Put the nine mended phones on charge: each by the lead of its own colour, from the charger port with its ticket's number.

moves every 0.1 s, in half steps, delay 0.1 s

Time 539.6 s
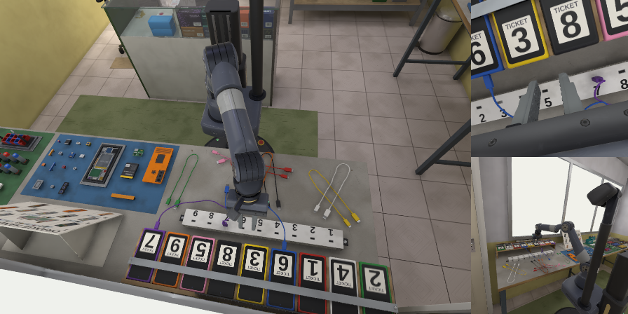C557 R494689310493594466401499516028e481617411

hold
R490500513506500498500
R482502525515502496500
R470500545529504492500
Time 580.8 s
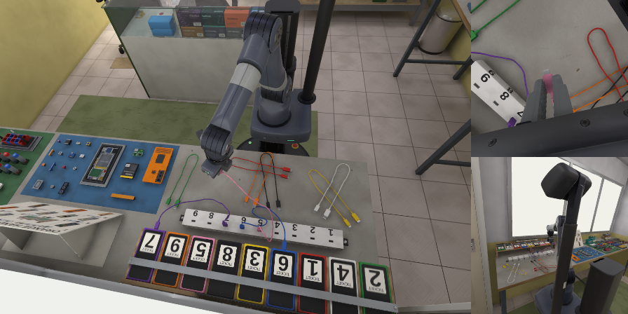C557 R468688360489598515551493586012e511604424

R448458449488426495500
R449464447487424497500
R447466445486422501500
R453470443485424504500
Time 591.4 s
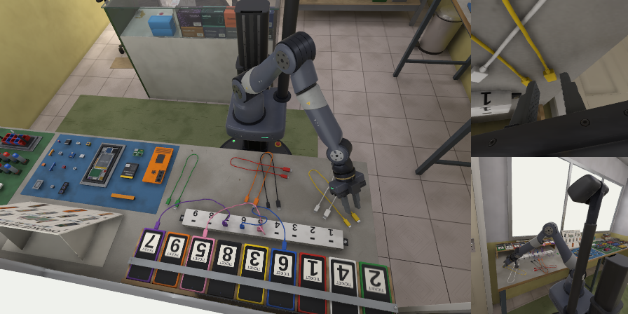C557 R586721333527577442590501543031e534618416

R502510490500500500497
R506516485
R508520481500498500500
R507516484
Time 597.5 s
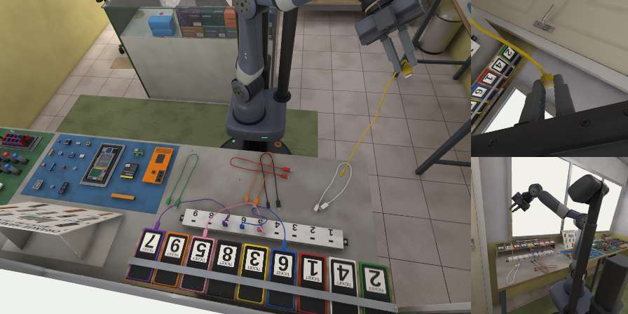C557 R582592361534556425572433483015e505596457

hold
hold
hold
hold
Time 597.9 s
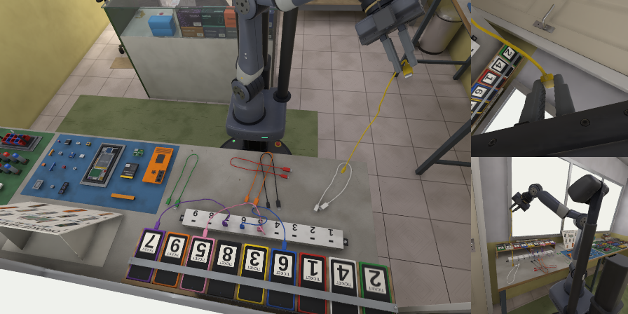C557 R582592361534556425572433483015e505596457

hold
hold
R487504503502506496500
R475508507505514491500
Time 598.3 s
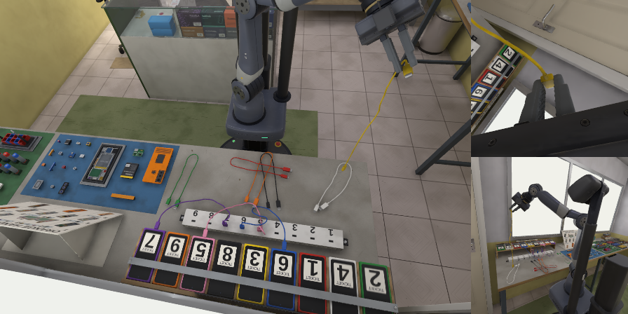C557 R582592361534556425572433482015e505596457

R458514511510524484500
R443522516515534480500
R428526520515544475500
R420530522516552472500
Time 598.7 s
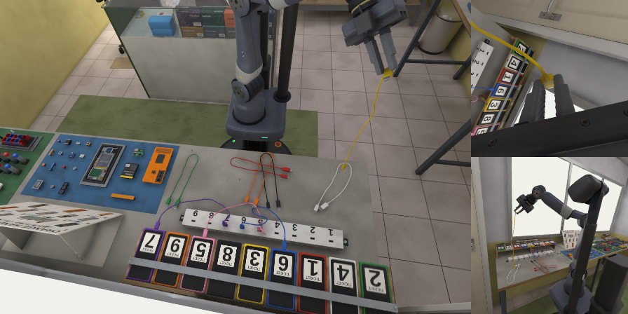C557 R572596363526559423557427463015e501596461

R423536519513552471500
R435546512511546473500
R460562502509538480500
R485580491509530485500
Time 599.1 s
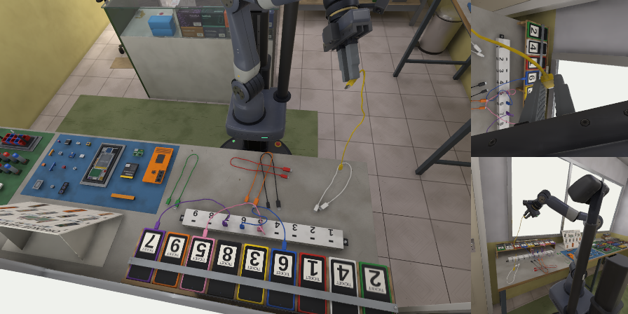C557 R557604367510561422523422442015e493596468

R509598480506520492500
R526610471507512496500
R533618468507512496500
R532618466506514492500
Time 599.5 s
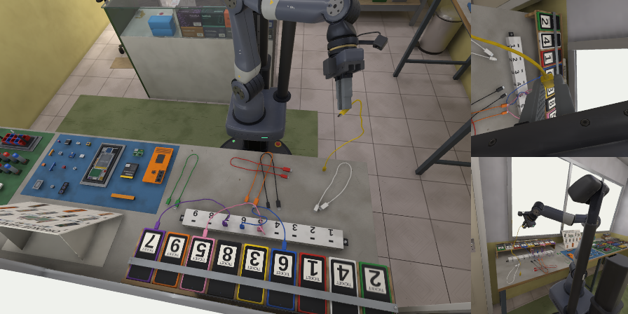C557 R560626362502565424510425435015e496596465

R524614460507518484500
R515612452505526475500
R503610443504536463500
R496608439505542455500
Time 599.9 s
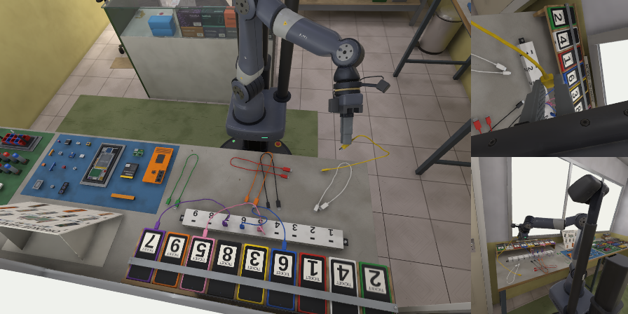C557 R565651352499568427487428432015e505596456

R486600436502546452500
R478594438501550450500
R464580444499552449500
R451564450496556451500
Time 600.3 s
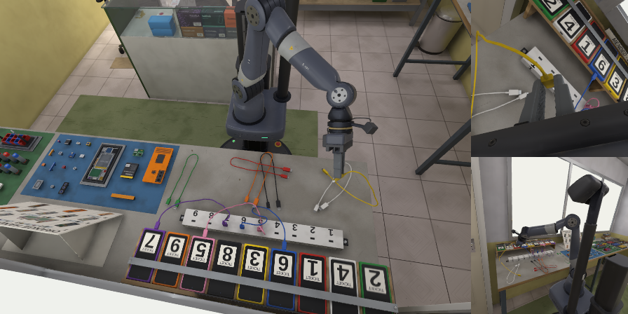C557 R562672338499570429440442444015e513599444

R439548457492556452500
R427540461491558451500
R424532464489556452500
R427532464489554455500
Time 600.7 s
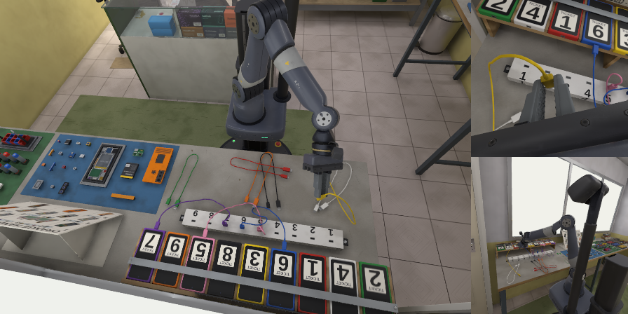C557 R548683329493568427407469480015e515601436

R437538467490546462500
R448546468490536469500
R462558466492524478500
R474568465494514487500
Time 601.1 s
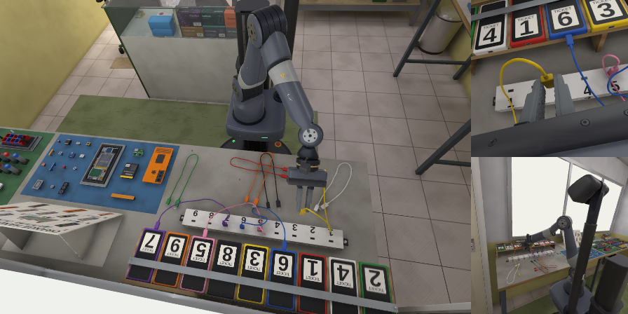C557 R535692321488565425401495512015e514604429

R485570466498508494500
R492570471
R495562478
R497546487
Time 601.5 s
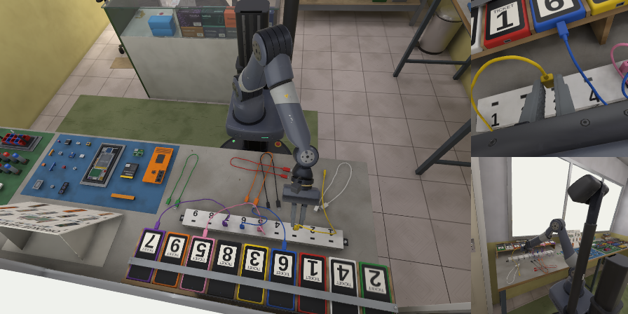C557 R533707314486564425401499517015e517611417

R498530494
R497516500
R498506501
hold
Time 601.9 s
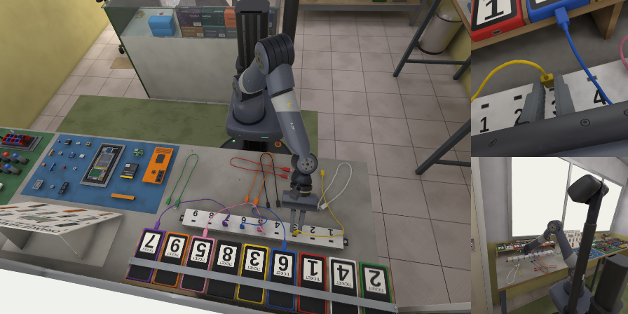C557 R532712312486564424401499516015e519614412

hold
hold
R498504501
R498508501
R498510501
